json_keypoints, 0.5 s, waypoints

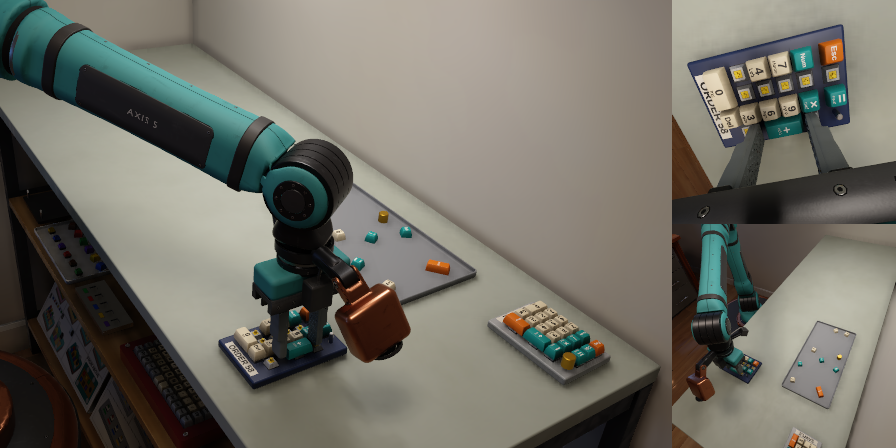R 504 -503 39, 0 0 -100, 100 10 0, 42. Camera 138 -1164 658, 45 73 -51, 87 -48 8
{"arm": {"points": [503.8, -503.2, 159.4, 473.1, -506.2, 39.3, 535.2, -500.0, 39.5]}}

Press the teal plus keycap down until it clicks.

{"arm": {"points": [503.9, -503.2, 170.4, 474.6, -506.1, 50.3, 534.1, -500.2, 50.5]}}
